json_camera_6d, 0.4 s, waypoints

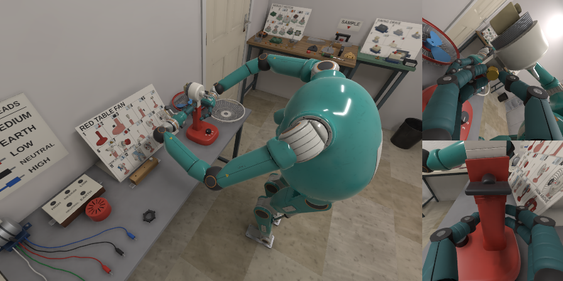R -74 -132 1086, -50 77 -40, -86 -37 35, 33, tips 0 -25 145, 12 25 146, -12 25 146. L -95 -169 983, 50 -61 61, 59 -28 -76, 16, tips 0 17 146, 12 -17 147, -12 -15 146. Base. Camera 796, 2 -70 -71
{"right": {"position": [-0.074, -0.132, 1.086], "rotation": [-0.118, -0.522, -0.845, -0.858, -0.374, 0.351], "gripper": 0.033, "thumb": [0.000, -0.025, 0.145], "index": [0.012, 0.025, 0.146], "middle": [-0.012, 0.025, 0.146]}, "left": {"position": [-0.095, -0.169, 0.983], "rotation": [-0.639, -0.737, -0.219, 0.586, -0.283, -0.759], "gripper": 0.016, "thumb": [0.000, 0.017, 0.146], "index": [0.012, -0.017, 0.147], "middle": [-0.012, -0.015, 0.146]}, "base": [0.000, 0.000, 0.000]}

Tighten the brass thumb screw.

{"right": {"position": [-0.074, -0.133, 1.086], "rotation": [-0.112, -0.528, -0.842, -0.862, -0.370, 0.346], "gripper": 0.018, "thumb": [0.000, -0.004, 0.137], "index": [0.012, 0.009, 0.141], "middle": [-0.012, 0.008, 0.141]}, "left": {"position": [-0.097, -0.170, 0.983], "rotation": [-0.853, -0.215, 0.476, -0.162, -0.758, -0.632], "gripper": 0.027, "thumb": [0.000, 0.023, 0.145], "index": [0.012, -0.022, 0.146], "middle": [-0.012, -0.020, 0.147]}, "base": [0.000, 0.000, -0.001]}
